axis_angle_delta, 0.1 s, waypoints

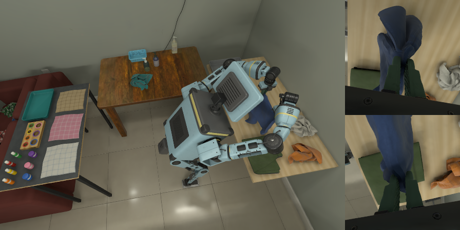R 565 -84 1118, 7 1 -100, 100 -1 7, 10. L 568 134 1118, 8 1 -100, 100 -1 8, 8. Base. Camera -238 -637 2207, 7 55 -83, 98 -18 -4

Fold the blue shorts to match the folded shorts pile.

right position: 0.0 -0.1 0.0; rotation: -0.62 0.78 -0.02 0.5; gripper: 0.6
left position: 0.0 -0.1 0.0; gripper: 0.6
base: -2.6 -6.5 -0.1
